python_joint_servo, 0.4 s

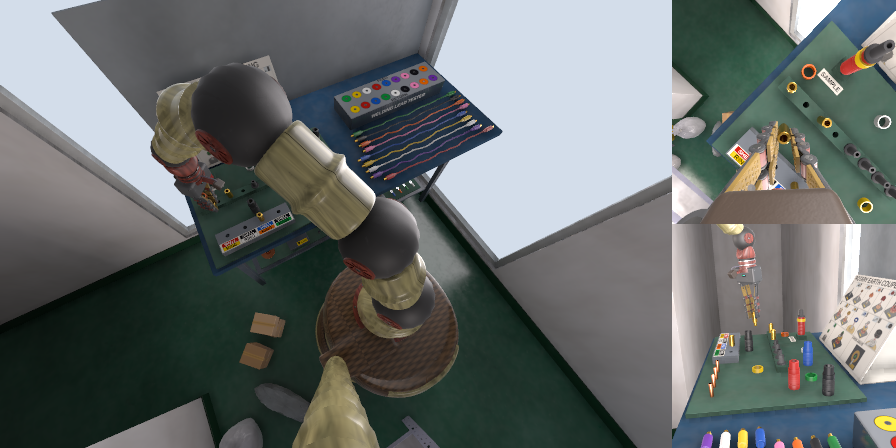R joints -29 24 24 85 3 40 -20, 596 328 989, 8 8 -99, 74 -67 1, 18. Torso joints 267. Camera 31 166 1735, 36 -20 -91, -48 -88 0
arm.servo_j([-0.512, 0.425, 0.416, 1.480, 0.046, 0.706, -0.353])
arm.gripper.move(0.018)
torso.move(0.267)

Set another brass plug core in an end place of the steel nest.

arm.servo_j([-0.589, 0.228, 0.494, 1.699, 0.012, 0.519, -0.047])
arm.gripper.move(0.011)
